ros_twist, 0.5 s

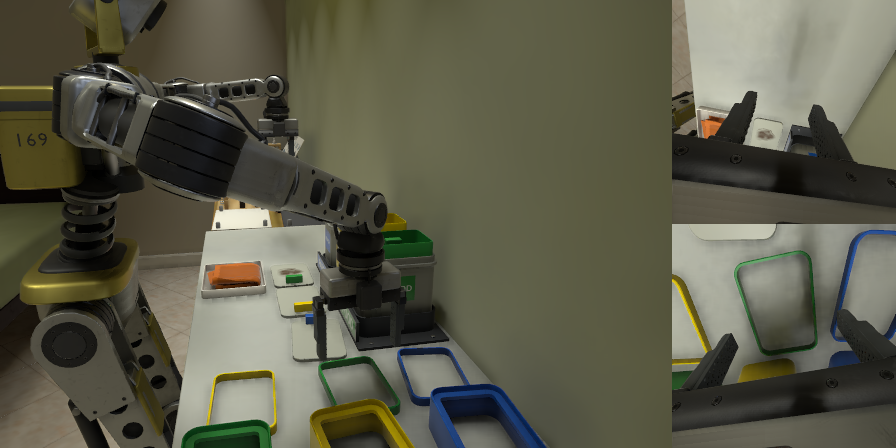R 403 -335 80, 0 0 -100, 100 6 0, 110. L 399 413 252, 0 0 -100, 100 -5 0, 58. Base. Camera 194 -959 457, 25 93 -27, 96 -26 0

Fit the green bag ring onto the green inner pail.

right_twist: {linear: {x: -0.005, y: -0.008, z: -0.014}, angular: {x: 0.00, y: 0.00, z: -0.07}}
right_gripper: {position: 0.110}
left_twist: {linear: {x: 0.000, y: 0.000, z: 0.000}, angular: {x: 0.00, y: 0.00, z: 0.00}}
left_gripper: {position: 0.058}
cmd_vel: {linear: {x: 0.000, y: 0.000}, angular: {z: 0.000}}
